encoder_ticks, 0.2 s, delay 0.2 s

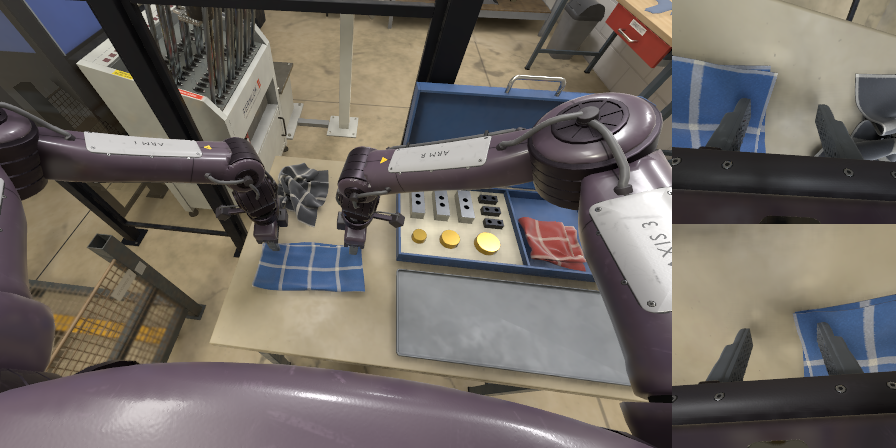R joints 93 2 -125 79 -54 1 79, 512 7 21, 15 1 -99, -99 1 -15, 62. L joints 92 42 -121 98 -56 -10 63, 497 213 23, 15 0 -99, 98 15 15, 62. Torso joints 769. Base. Head 7 56. Camera 128 10 648, 56 7 -83, 12 -99 0
3108,2072,631,2942,1428,2058,2947,62,3094,2526,673,3160,1416,1938,2761,62,769,0,0,2048,2127,2680

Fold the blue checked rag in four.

3107,2072,630,2941,1429,2058,2947,62,3104,2550,658,3161,1428,1945,2737,62,770,0,0,2048,2126,2680
